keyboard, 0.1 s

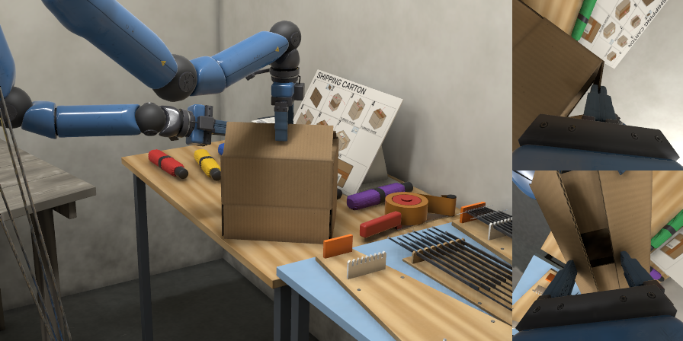R 68 561 1838, 1 100 2, 19 -2 98, 81. L -52 585 1915, 90 23 38, 5 -89 45, 3. Base. Camera 821, 0 34 94, 100 0 0

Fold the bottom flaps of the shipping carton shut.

R> f2 w1 x1 L> z19
